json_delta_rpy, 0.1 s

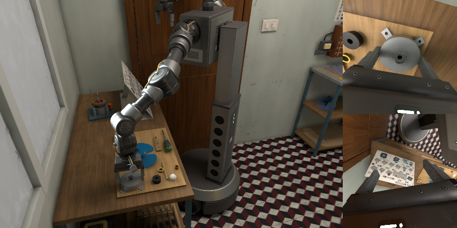R 311 45 534, -1 0 -100, -97 24 1, 110. L 14 811 38, 0 0 -100, 74 67 0, 92. Base. Camera -556 1379 842, 45 -73 -52, -85 -52 -2

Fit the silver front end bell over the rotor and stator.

{"left": {"position": {"x": 4.3, "y": -3.7, "z": 9.4}, "grip": 0.75}}
